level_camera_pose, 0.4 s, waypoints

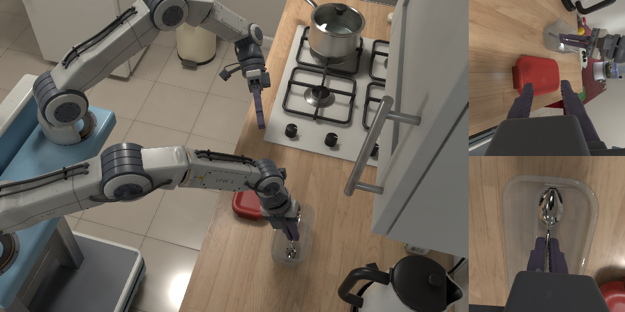R 189 1026 553, 37 93 -6, -89 37 25, 5. L 111 929 838, 16 50 -85, -13 -85 -52, 36. Camera 1056, 3 79 61, 100 -4 0
R547757388537593494411537525005 L528732460516550415487415448036

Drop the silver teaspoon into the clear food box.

R547757388536593490410537524000
